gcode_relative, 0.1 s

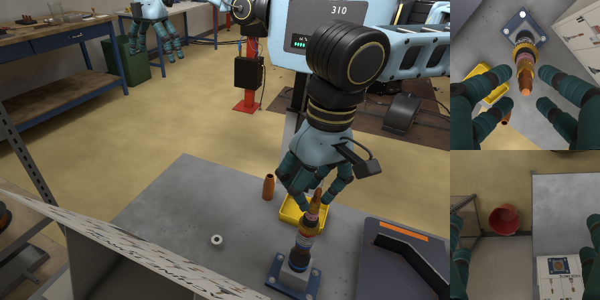R 365 -372 347, 0 0 -100, 0 100 0, 112, tips 19 -66 131, 19 66 131, -19 66 131, -19 -66 131. L 579 110 242, 0 0 -100, 74 -67 0, 23, tips 18 20 131, 19 -20 131, -19 -20 131, -19 20 131. Base. Camera 914 136 554, -71 -39 -59, -48 88 0

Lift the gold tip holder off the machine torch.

T2 G91 G1 X-1.5 Y3.6 Z0.2 A0.3 B-0.3 C-12.1 S23.4
